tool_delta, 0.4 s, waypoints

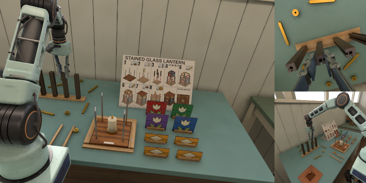R -372 494 963, 0 100 1, -100 0 8, 22. Base. Camera 657, 4 51 86, 100 -8 0

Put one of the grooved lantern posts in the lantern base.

R501498455500500500478 B500500500
